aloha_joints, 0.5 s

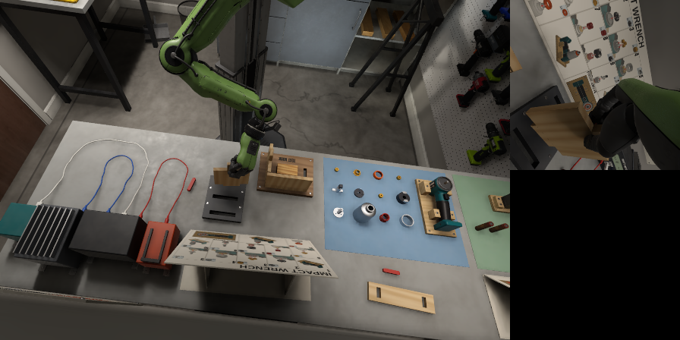R joints -27 56 114 -93 59, 278 -526 163, -41 -42 -81, 69 -73 3, 7, tips 16 33 124, 24 55 126, 6 55 126, -10 35 64. Torso joints 926. Base. Camera 543 -840 940, -24 41 -88, 78 62 7
[-0.463, 0.971, 1.988, -1.618, 1.033, 0.07, 0.016, 0.033, 0.124, 0.024, 0.055, 0.126, 0.006, 0.055, 0.126, -0.010, 0.035, 0.064, 0.926, 0.000, 0.000, 0.000]

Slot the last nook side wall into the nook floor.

[-0.742, 1.120, 2.242, -1.414, 1.097, 0.00, 0.016, 0.050, 0.119, 0.023, 0.048, 0.123, 0.006, 0.048, 0.122, -0.009, 0.034, 0.065, 0.926, 0.000, 0.000, 0.000]
